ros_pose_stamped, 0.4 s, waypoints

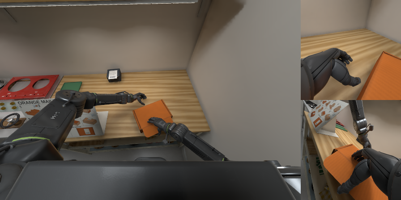R 341 -22 939, 3 33 -94, 74 62 24, 81, tips 13 -13 102, 18 92 103, 3 93 104, -10 93 101, -24 91 84. L 565 47 922, -16 -65 -74, -99 14 9, 52, tips 13 -7 104, 18 -72 105, 3 -71 105, -10 -73 102, -23 -74 91. Base. Head 0 56. Camera 125 0 1589, 56 0 -83, 0 -100 0
right_pose: {position: {x: 0.3412, y: -0.0216, z: 0.9389}, orientation: {x: -0.404, y: -0.900, z: -0.158, w: 0.052}}
right_gripper: {position: 0.0806}
right_thumb: {thumb_x: 0.0127, thumb_y: -0.0132, thumb_z: 0.1016}
right_index: {index_x: 0.0175, index_y: 0.0920, index_z: 0.1026}
right_middle: {middle_x: 0.0032, middle_y: 0.0929, middle_z: 0.1041}
right_ring: {ring_x: -0.0104, ring_y: 0.0927, ring_z: 0.1008}
right_little: {little_x: -0.0235, little_y: 0.0905, little_z: 0.0840}
left_pose: {position: {x: 0.5655, y: 0.0472, z: 0.9221}, orientation: {x: 0.625, y: -0.693, z: 0.203, w: 0.298}}
left_gripper: {position: 0.0524}
left_thumb: {thumb_x: 0.0129, thumb_y: -0.0065, thumb_z: 0.1041}
left_index: {index_x: 0.0177, index_y: -0.0717, index_z: 0.1053}
left_middle: {middle_x: 0.0032, middle_y: -0.0714, middle_z: 0.1048}
left_ring: {ring_x: -0.0104, ring_y: -0.0726, ring_z: 0.1021}
left_little: {little_x: -0.0228, little_y: -0.0737, little_z: 0.0913}
base: {forward: 0.0000, left: 0.0000, turn_left: 0.000}
head: {pan: 0.002, tilt: 0.977}

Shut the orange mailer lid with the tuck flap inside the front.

right_pose: {position: {x: 0.3438, y: -0.0215, z: 0.9314}, orientation: {x: -0.387, y: -0.893, z: -0.230, w: 0.018}}
right_thumb: {thumb_x: 0.0130, thumb_y: -0.0133, thumb_z: 0.1012}
right_index: {index_x: 0.0175, index_y: 0.0919, index_z: 0.1022}
right_middle: {middle_x: 0.0041, middle_y: 0.0910, middle_z: 0.1041}
right_ring: {ring_x: -0.0101, ring_y: 0.0924, ring_z: 0.1007}
right_little: {little_x: -0.0235, little_y: 0.0906, little_z: 0.0842}
left_pose: {position: {x: 0.5542, y: 0.0426, z: 0.9265}, orientation: {x: 0.625, y: -0.693, z: 0.203, w: 0.297}}
left_gripper: {position: 0.0523}
left_thumb: {thumb_x: 0.0130, thumb_y: -0.0062, thumb_z: 0.1043}
left_index: {index_x: 0.0178, index_y: -0.0722, index_z: 0.1050}
left_middle: {middle_x: 0.0032, middle_y: -0.0718, middle_z: 0.1046}
left_little: {little_x: -0.0228, little_y: -0.0741, little_z: 0.0915}
base: {forward: 0.0000, left: 0.0001, turn_left: 0.000}
